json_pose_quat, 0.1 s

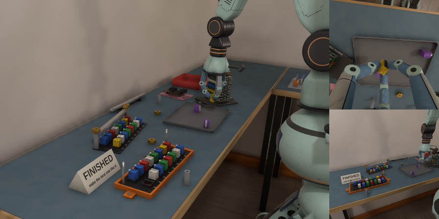R 334 -90 90, 1 0 -100, 39 92 0, 18, tips 0 -17 147, 14 8 147, -15 9 146. Base. Camera -42 1105 465, 41 -85 -34, -89 -45 5
{"arm": {"position": [0.334, -0.090, 0.090], "rotation": [0.006, 0.200, 0.980, -0.001], "gripper": 0.018, "thumb": [0.000, -0.017, 0.147], "index": [0.014, 0.008, 0.147], "middle": [-0.015, 0.009, 0.146]}, "base": [0.000, 0.000, 0.000]}

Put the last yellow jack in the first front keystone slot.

{"arm": {"position": [0.331, -0.037, 0.108], "rotation": [0.002, 0.330, 0.944, 0.001], "gripper": 0.002, "thumb": [0.000, -0.011, 0.144], "index": [0.006, 0.003, 0.142], "middle": [-0.007, 0.005, 0.142]}}
